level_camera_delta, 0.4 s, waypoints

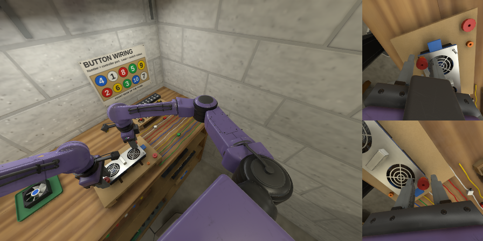R -241 530 346, 0 100 0, -31 0 95, 36. L -312 531 166, 0 100 1, -31 0 95, 36. Base. Camera 629, 0 72 69, 100 0 0

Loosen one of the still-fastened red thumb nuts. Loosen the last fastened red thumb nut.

R500500501500545500500 L501500500500545500500 B500500500
